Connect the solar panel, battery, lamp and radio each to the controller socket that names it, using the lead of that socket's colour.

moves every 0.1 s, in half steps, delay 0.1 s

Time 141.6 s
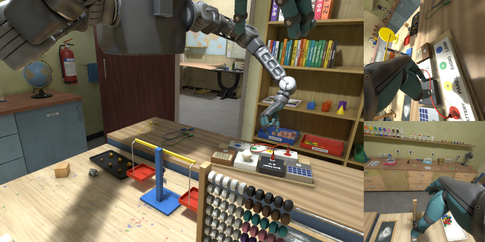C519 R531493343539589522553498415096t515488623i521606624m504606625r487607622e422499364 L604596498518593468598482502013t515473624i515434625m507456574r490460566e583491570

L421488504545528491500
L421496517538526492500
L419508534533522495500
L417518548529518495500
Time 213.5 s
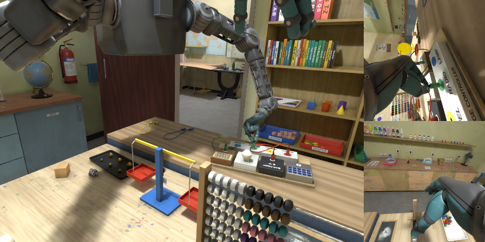C519 R531493343539589522553498415096t515488623i521606624m504606625r487607622e422499364 L589611509501566425600499500000t515463624i516447626m506456571r490460562e583497566

Lm500500497r500499497
hold
Lm500500497r500499497
hold
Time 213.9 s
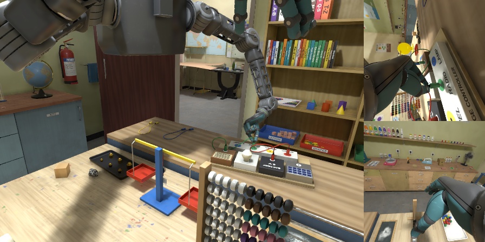C519 R531493343539589522553498415096t515488623i521606624m504606625r487607622e422499364 L589611509501566425600499500000t515463625i516447626m506456567r490459559e583497566

L502502499m500500497r500499498
L504502500
L504504500
L503508501m500499499r500499499
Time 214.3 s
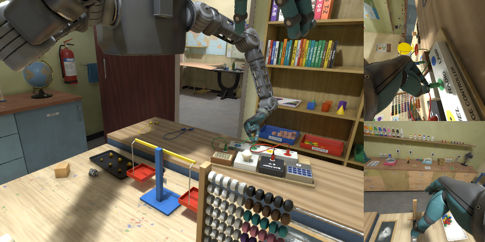C519 R531493343539589522553498415096t515488623i521606624m504606625r487607622e422499364 L589612509501566425600499500000t515463624i516447626m506456564r490458556e583497566

L500512500
L498514501
L496516502
L496516502
